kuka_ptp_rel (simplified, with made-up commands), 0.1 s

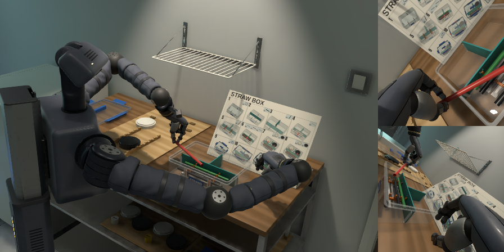R joints 70 37 -51 47 125 -82 -78, 657 -227 916, 9 49 -87, 14 86 50, 26, tips 15 26 124, 24 67 125, 6 67 125, -10 40 66, -22 39 59. L joints 110 38 -106 121 71 -83 92, 488 126 912, -10 4 -99, -98 -16 10, 0, tips 15 -37 125, 16 -57 126, 6 -45 64, -10 -42 57, -22 -41 52. Torso joints 579. Base. Camera -247 -1222 1705, 46 78 -43, 87 -48 6

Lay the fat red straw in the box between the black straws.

R: GRIP(26.4)
L: PTP_REL {A1 -0.70, A2 -5.24, A3 0.65, A4 -2.90, A5 1.43, A6 -2.67, A7 5.04}
